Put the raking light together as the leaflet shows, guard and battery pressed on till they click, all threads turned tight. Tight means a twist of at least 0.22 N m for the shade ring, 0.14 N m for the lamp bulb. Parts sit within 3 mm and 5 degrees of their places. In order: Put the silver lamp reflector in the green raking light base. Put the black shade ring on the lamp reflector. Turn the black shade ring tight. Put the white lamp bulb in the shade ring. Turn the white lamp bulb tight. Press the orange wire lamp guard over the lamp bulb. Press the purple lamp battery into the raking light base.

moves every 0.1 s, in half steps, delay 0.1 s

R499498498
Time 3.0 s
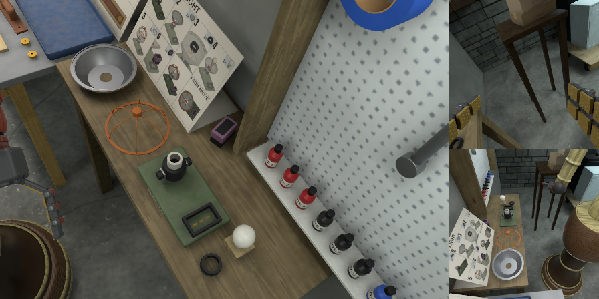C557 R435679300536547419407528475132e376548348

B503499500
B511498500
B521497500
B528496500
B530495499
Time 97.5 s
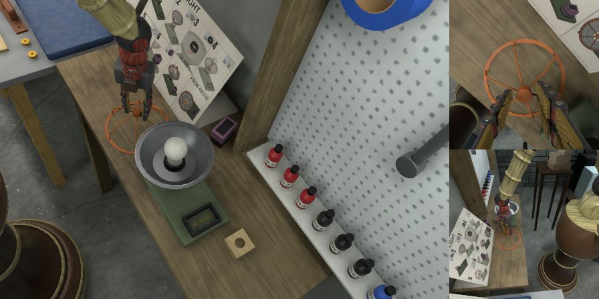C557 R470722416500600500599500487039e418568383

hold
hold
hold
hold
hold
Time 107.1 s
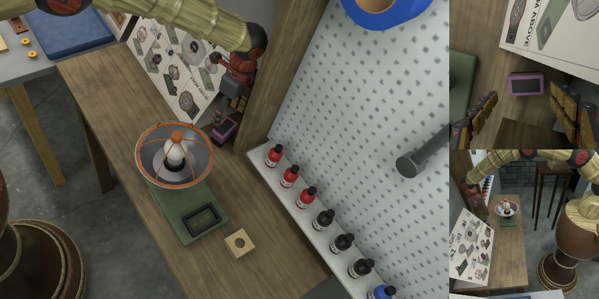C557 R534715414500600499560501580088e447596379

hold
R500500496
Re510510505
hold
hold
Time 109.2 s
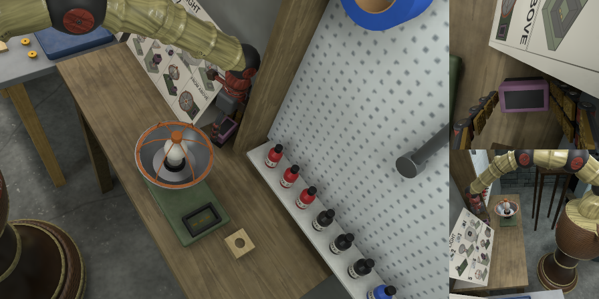C557 R535731414500600500561500579083e451606380

R498496497
hold
hold
hold
hold
R497476495
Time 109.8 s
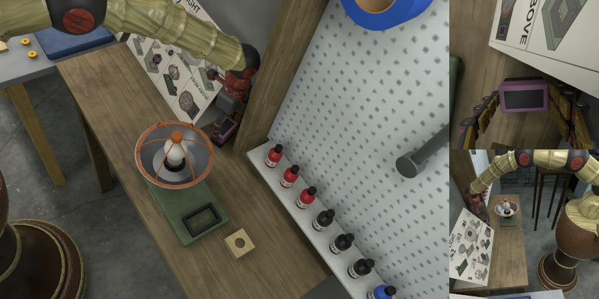C557 R535731414500600500561500579077e451606380

R497452492
R494418487502504499500
R484396479500506500500
R477376475500508500500
R468366473500510500500
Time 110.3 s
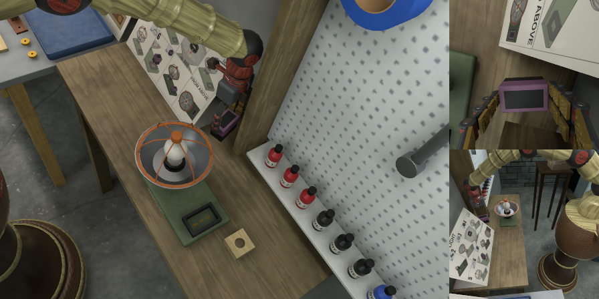C557 R533715412501600500563499578077e447595378

R462366467499512503500
R457370459499510503500
R459380443499510503500
R462390430498510501500
R475410416499510503500
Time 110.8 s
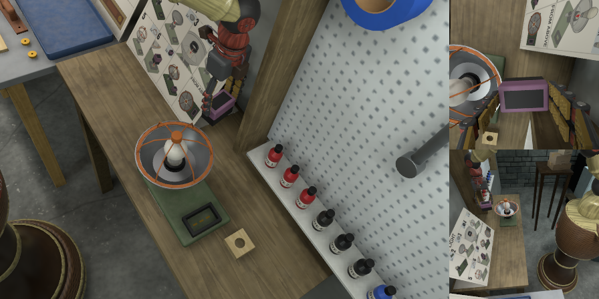C557 R523684401501600500570499572077e434569370

R486432409499510503500
R504460400499510503500
R522482398500508500500
R537510395500508500500
R547538396498510501500
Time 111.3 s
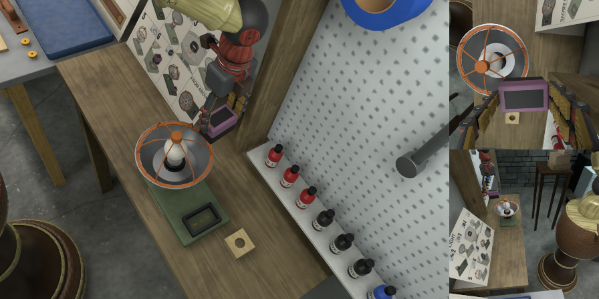C557 R524672377500600501575499566077e429559358

R550570408498510501500
R548592424499510498500
R533606441499510498500
R518606455498510497500
R503596467498508497500
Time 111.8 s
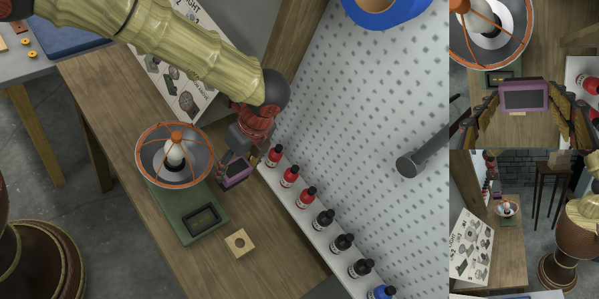C557 R536694357499600500581501559077e442573349

R495578477501506497500
R491556487
R493534493
R496516498499500498500
R497506499
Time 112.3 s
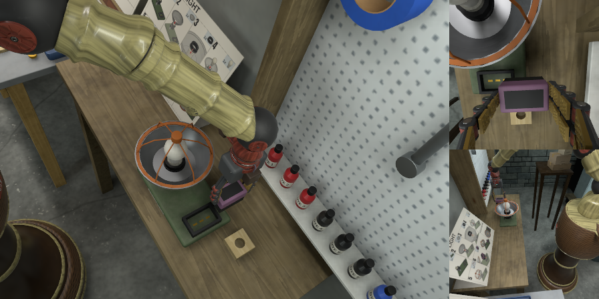C557 R536711352500600500583500556077e447583347

R496502500
hold
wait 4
R498494501
hold
R497494502
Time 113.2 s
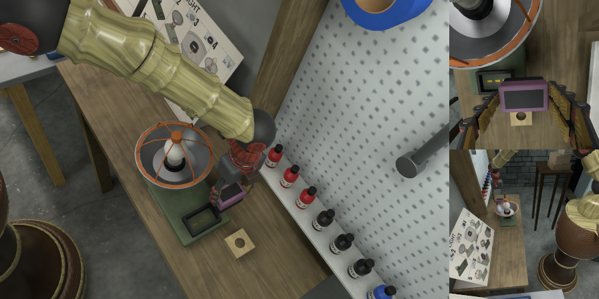C557 R535712353500600500583500556077e448584347

hold
hold
hold
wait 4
R486498493
R473502484
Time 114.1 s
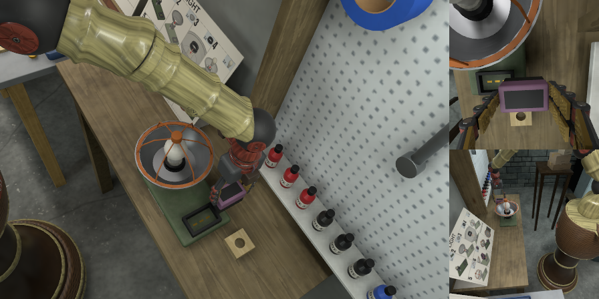C557 R535712353500600500583500556077e448584347

R459508474
R451508468
R444514465
R445516466
R462516477
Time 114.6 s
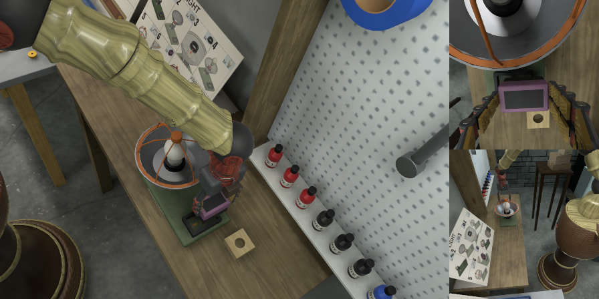C557 R524716345501600500583499556077e444579344

R482516490
R494516499498502501500
R497518499
R498514501
R496512500
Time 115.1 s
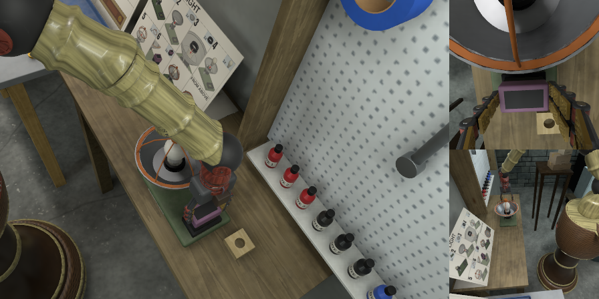C557 R521721343500600499583500555077e444580342

R496506500
hold
hold
R496502500
R496502500
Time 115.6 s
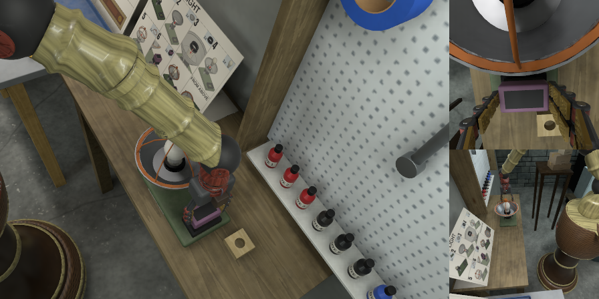C557 R521723343501600499583500555077e444581342

R496506500
R496510500
R496512500500500500500
R496516500
R497520502
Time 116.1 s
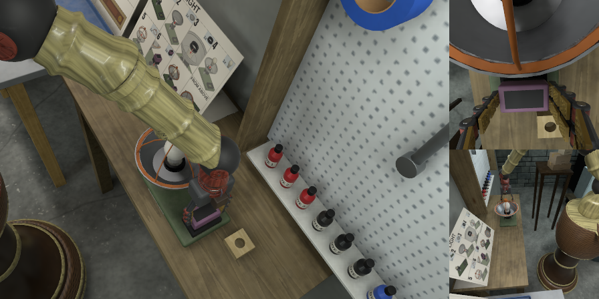C557 R521724343501600499583500555077e445582342

R497522502
R496518500
hold
hold
R496510500
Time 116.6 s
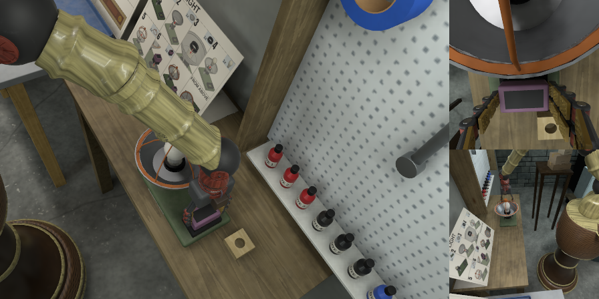C557 R521725343501600499583500555078e446584342

R496502500
R496498500
R496494500
R496492500
R496490500
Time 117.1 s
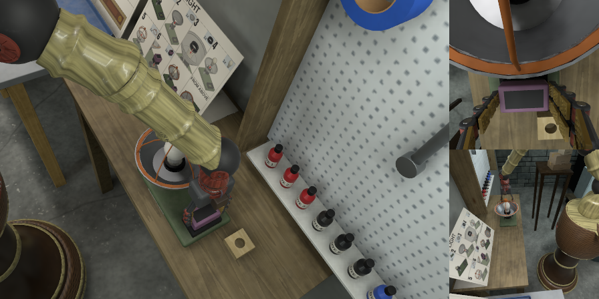C557 R521725343501600499583500555077e445583342

Re509498503
hold
hold
hold
R496494500
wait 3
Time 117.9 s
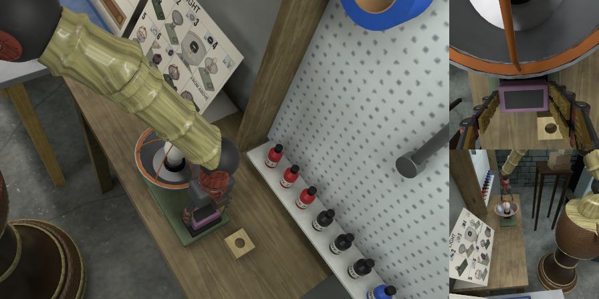C557 R521725343501600499583500555077e445582342

R496496500500500500511
hold
hold
hold
hold
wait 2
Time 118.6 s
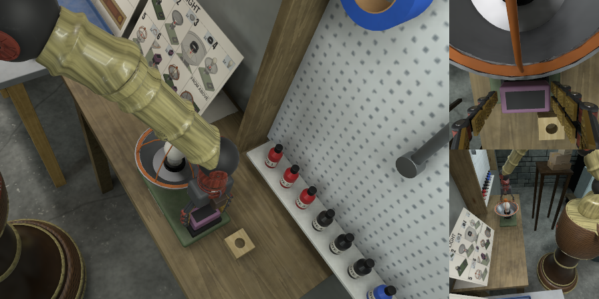C557 R521725343501600499583500555089e445582342

hold
hold
hold
R497474499
R498456501
R498444501
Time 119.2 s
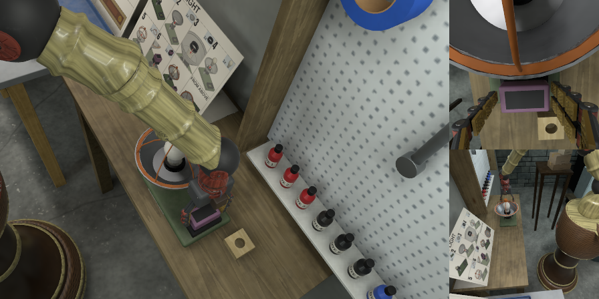C557 R521724343500600499583500555089e445581342

R497448499500500496500
R507444488499500477500
R518438476499500458500
R526420459499500443500
R532410451497498440500
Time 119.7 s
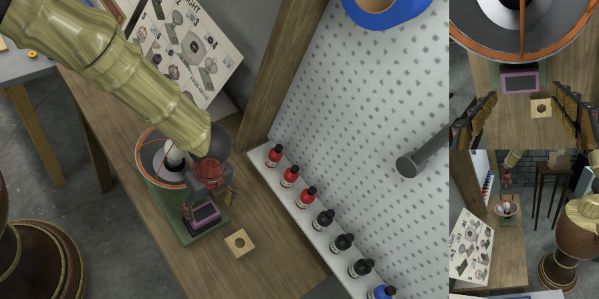C557 R523711341516599499582487555089e436569341

R532414451495500451500
R529430460496500467500
R525450472497500485500
R514468481498500494500
R505480490
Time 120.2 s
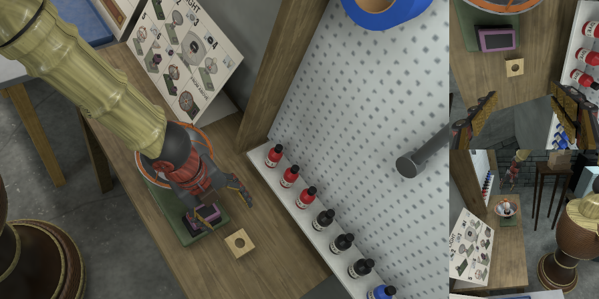C557 R531692330550587497572460556089e423557337

R498486494
hold
hold
hold
hold
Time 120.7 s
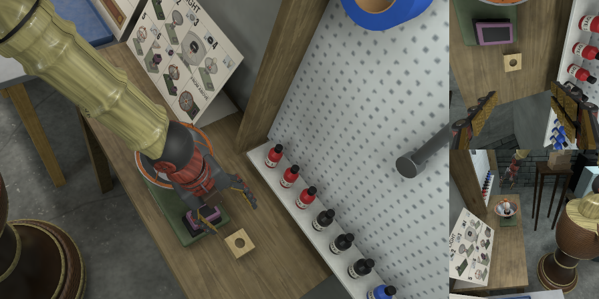C557 R532689329551586496572460556089e422556336

hold
hold
hold
hold
R497496499
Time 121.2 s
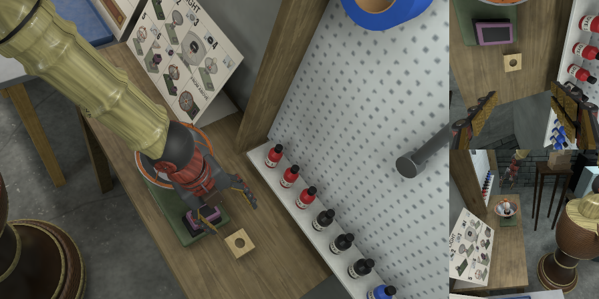C557 R532690329551586496572460556089e422556336

hold
hold
hold
hold
hold
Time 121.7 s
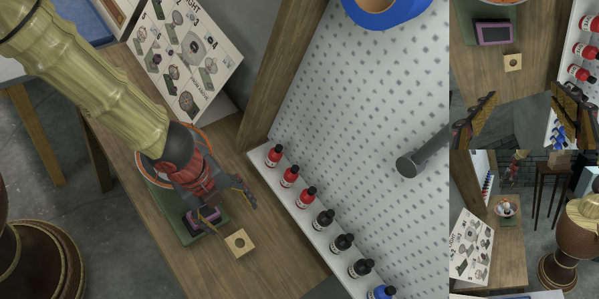C557 R532690329551586496572460556089e422556336

done
